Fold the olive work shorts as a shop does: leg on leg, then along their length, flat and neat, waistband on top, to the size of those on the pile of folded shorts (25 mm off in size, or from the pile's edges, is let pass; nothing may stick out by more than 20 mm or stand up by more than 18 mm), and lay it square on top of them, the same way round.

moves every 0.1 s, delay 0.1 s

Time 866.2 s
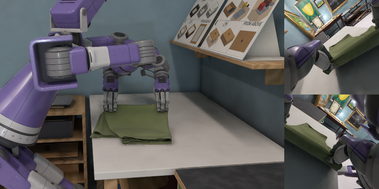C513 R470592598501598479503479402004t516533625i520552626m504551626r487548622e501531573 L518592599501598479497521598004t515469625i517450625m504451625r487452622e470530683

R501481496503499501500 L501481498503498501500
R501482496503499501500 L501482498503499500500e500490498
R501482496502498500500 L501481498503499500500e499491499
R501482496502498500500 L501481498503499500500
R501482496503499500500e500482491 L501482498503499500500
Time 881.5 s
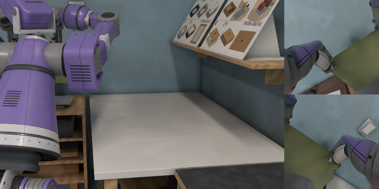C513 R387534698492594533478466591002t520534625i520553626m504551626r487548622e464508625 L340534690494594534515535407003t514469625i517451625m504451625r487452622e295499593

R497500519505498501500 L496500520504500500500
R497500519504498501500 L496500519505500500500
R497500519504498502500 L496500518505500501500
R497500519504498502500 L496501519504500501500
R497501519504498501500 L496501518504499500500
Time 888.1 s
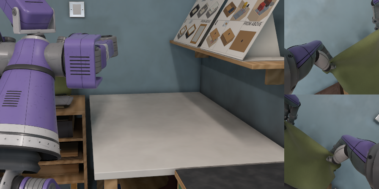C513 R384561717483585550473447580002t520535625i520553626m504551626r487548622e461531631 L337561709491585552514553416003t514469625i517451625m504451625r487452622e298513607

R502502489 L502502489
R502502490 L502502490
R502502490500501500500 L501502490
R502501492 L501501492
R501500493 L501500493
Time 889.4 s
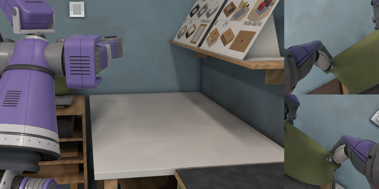C513 R385562710483585550473447580002t520535625i520553626m504551626r487548622e466532630 L338562702491585552514553416003t514469625i517451625m504451625r487452622e295514603

R501507492500501500500 L501507493
R502507492 L501508492
R502508491499501500500 L501508490
R502509490 L501509490
R501510489 L501510490
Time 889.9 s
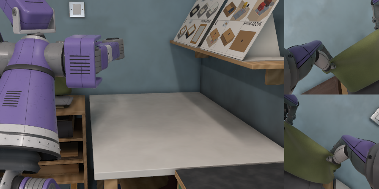C513 R386566706484585550474447581002t520535625i520553626m504551626r487548622e468534630 L338566698492585552514553416003t514469625i517451625m504451625r487452622e293516602

R502511489500501500500 L502510489
R502511489 L502511488e496508497
R502511488500501499500 L501512488499499500500e495510497
R502511488499501499500 L502511489e497506498
R502512488499502500500 L502512488
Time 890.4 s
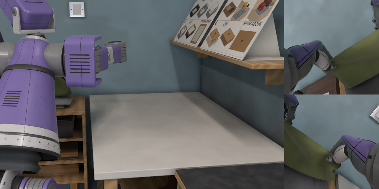C513 R387571700485585550475448582002t520535625i520553626m504551626r487548622e471537629 L339571692491585552514552416003t514469625i517451625m504451625r487452622e291520601

R503513488 L502512487
R502512487500501500500 L502512487
R502513487499501500500 L502512488499500500500
R502512488499502500500 L502513488
R502512489499502499500e499500500 L502513488499500500500
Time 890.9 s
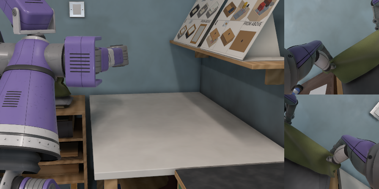C513 R388578693486586549478449583002t520535625i520553626m504551626r487548622e473541629 L340578685491586551514552416003t514469625i517451625m504451625r487452622e290523600

R502513488498501499500e500496500 L501513488498500499500
R502512489498501499500e500494500 L501512489
R502511489499502500500e498491501 L501511489499500500500
R502510490499502500500e495489502 L502511489499500500500
R502511490e497492501 L502511490
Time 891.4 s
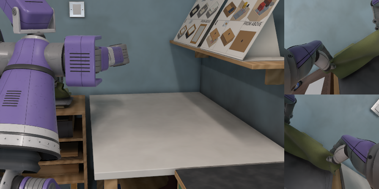C513 R389585687488587548480451585002t520535625i520553626m504551626r487548622e473539629 L341585679492587549514550414003t514469625i517451625m504451625r487452622e289525599

R501510490499501499500e496492501 L501510491499500500500
R501510491499501500500e496492501 L501510491
R501509492499501500500e496494501 L501509492499500500500
R502507493499501500500e495495501 L501507493499500500500
R501507493499501499500e496497501 L501507493
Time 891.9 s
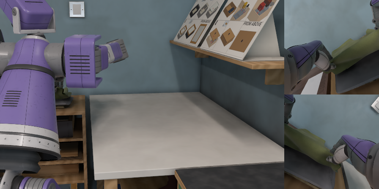C513 R390590682490588547482452586002t520534625i520553626m504551626r487548622e471535629 L342590674492588548514548414003t514469625i517451625m504451625r487452622e289527599

R501506494499501499500e495498501 L500506494499500500500
L500503497
hold
hold
hold
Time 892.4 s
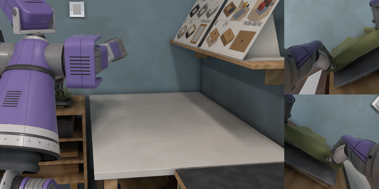C513 R390593679491588546482453587002t520534625i520553626m504551626r487548622e469534630 L343593672492588546514547413003t514469625i517451625m504451625r487452622e288528599

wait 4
R500502499 L500502499
R500503497499501500500 L500503498
R501504496 L500504497499500500500
R501504496499501500500 L500505496
R501505496 L500506495499500499500
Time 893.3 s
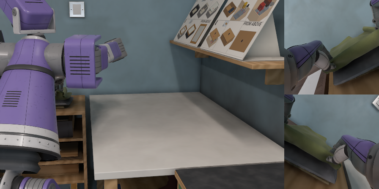C513 R390594678491589545483454587002t520534625i520553626m504551626r487548622e469535630 L343594671492589546514547413003t514469625i517451625m504451625r487452622e289529599

R500505496499501500500 L500506495498500499500
R500505496 L501505496
R501505496499501499500 L501504496
R501505496499501499500 L500504496499500500500
R501504497499501500500 L500504497
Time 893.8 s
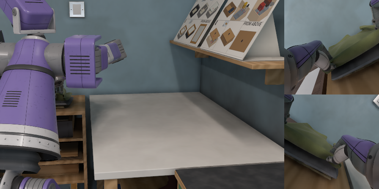C513 R391597676492590544484456588003t520534625i520553626m504551626r487548622e469536630 L343597668493589544514545412003t514469625i517451625m504451625r487452622e288530599

hold
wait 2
R500501500t498523492i500486495 Lm501505498r500500499
Rt497511496i500497498m500503499r499509501 Lt502488496i503503498m500495500r499491501
Rt496491499i500516500m500514499r498525502 Lt501506500i503484502m500482501r499475502
Rt495480499i499526500m500525500r500533501 Lt501518500i502469501m500471501r500469500
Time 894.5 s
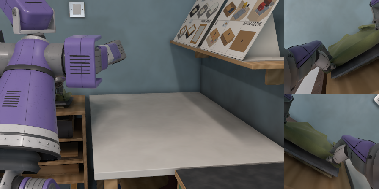C513 R391598676493590543485456589004t520534625i522553626m504552626r487550622e469537630 L343598668493590544514544411004t514469625i518450625m504449625r487450622e288530599

Rt497477500i500527498m500522500r500523499 Lt500521500i502470500m500476500
Rt498483500m500517500r502511497 L500500500i501481498m500484499r501489498
Rt500494500i500506499r501503498 Lt500506500i501495499r501496499
Rr501502499 Lt500501500m500498500
Rt500501500
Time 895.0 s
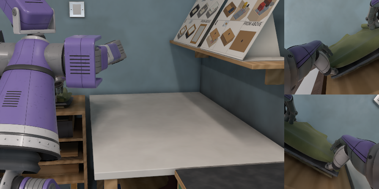C513 R391598676493590543485456589055t515511625i521582625m504581625r487581622e468537630 L343598668493590544515544411054t515488624i521418625m504419625r487419622e288530599

hold
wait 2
L500500500499500500500
R500499499497500499500 L500500499497500500500
R500498498495500499500 L500499499495500499500
R501498498494500499500 L501498498494500499500
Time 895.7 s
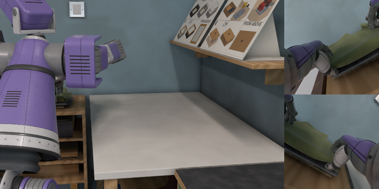C513 R391597675493591541485459590054t515512625i521581625m504582625r488582621e468537630 L343598667493591541515541410054t515488624i521419626m504419625r488418622e288530599

R501499498494500499500 L501498497494500499500
R500498498494500499500 L501498498494500499500
R500498497494500499500 L500498498494500499500
R500498497494500499500 L500498498494500499500
R500498497494500499500 L500499497494500499500
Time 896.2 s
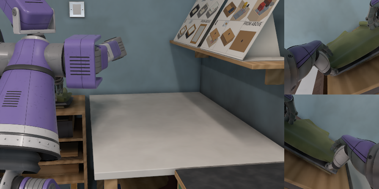C513 R391597673495595530484469594054t515512625i521581625m504582625r488582621e469534630 L344597666495595530515530406054t515488624i521419626m504419625r488418622e288527598

R501499498494500499500 L500499497494500499500
R501499498494500499500 L500499497494500499500
R500498498494500499500 L501498498494500499500
R500498497493500499500 L501499498494500499500
R500499497493500499500 L500499497493500499500
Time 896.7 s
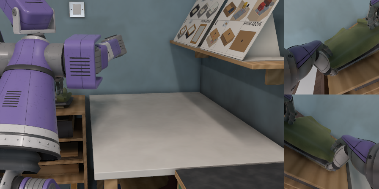C513 R391596672497598519484481597054t515512625i521581625m504582625r488582621e469531629 L344596664497598519516519403054t515488624i521419626m504419625r488418622e288524597

R501499497493500499500 L500499497492500499500
R501499497493500498500 L501498497493500499500
R501498497492500498500 L501498497493500499500
R500498497492500499500 L500498497492500498500
R500499497493500499500 L500499497492500498500
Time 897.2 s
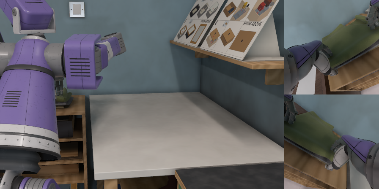C513 R392595669499600505483495599054t515512625i521581625m504582625r488582621e469529629 L344596661499600505516505401054t515488624i521419626m504419625r488418622e288522597

R500499497493500499500 L501499497493500499500
R501499497492500499500 L501499497493500499500
R501499497492500499500 L501499497492500499500
R501499497493500498500 L500499497492500499500
R501499496493500498500 L500499496493500499500
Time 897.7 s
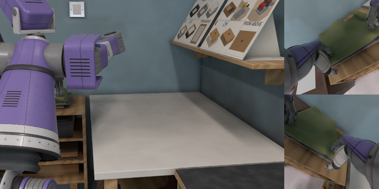C513 R392595667501600491483510598054t515512625i521581625m504582625r488582621e468528629 L345595659501600490516490402054t515488624i521419626m504419625r488418622e290519598

R500500496493500499500 L501500496493500499500
R500500495495500499500 L501500496495500499500
R501500495497500499500 L501500495497500499500
R501500495498500500500 L501500494498500500500
R501500494498500500500 L501500494498500500500
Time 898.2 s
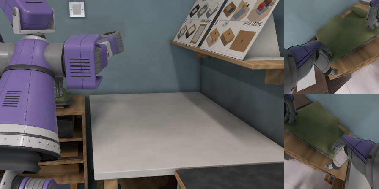C513 R392595664504598481484519597055t515512625i521581625m504582625r488582621e467527630 L345595656503598481516481403054t515488624i521419626m504419625r488418622e290517598

R502500494497500500500 L501500494498500499500
R501500495 L501500495498500499500
L501500497498500500500
R500500499499500499500 L500500499
hold
